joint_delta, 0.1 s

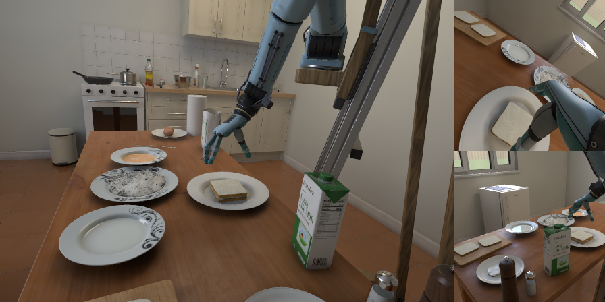R joints -92 69 -34 143 -16 -63 56, 384 285 133, -13 7 -99, 68 73 -3, 96, tips 14 -24 118, 22 108 123, 4 113 124, -14 113 120, -29 106 101. Torso joints 820. Camera 110 975 401, 36 -88 -31, -91 -40 8

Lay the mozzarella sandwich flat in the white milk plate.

R483525505518540463474500t500500500i500504498m500500500r500500500l500501499
